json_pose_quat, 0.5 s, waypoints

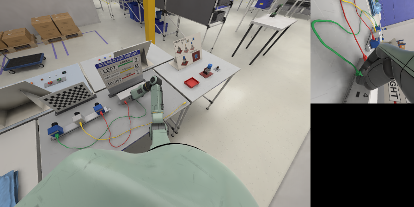R 467 496 57, 15 55 -82, -93 35 6, 1, tips 20 43 148, 21 72 150, 9 54 76, -14 52 67. Base. Head 34 54. Camera 91 40 748, 49 32 -81, 55 -83 0
{"arm": {"position": [0.467, 0.496, 0.057], "rotation": [0.228, -0.536, 0.789, 0.195], "gripper": 0.001, "thumb": [0.020, 0.043, 0.148], "index": [0.021, 0.072, 0.150], "middle": [0.009, 0.054, 0.076], "ring": [-0.014, 0.052, 0.067]}, "base": [0.000, 0.000, 0.000], "head": [0.585, 0.942]}

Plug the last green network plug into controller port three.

{"arm": {"position": [0.469, 0.500, 0.055], "rotation": [0.229, -0.536, 0.789, 0.195], "gripper": 0.000, "thumb": [0.021, 0.062, 0.142], "index": [0.024, 0.053, 0.144], "middle": [0.008, 0.054, 0.076], "ring": [-0.013, 0.051, 0.067]}}
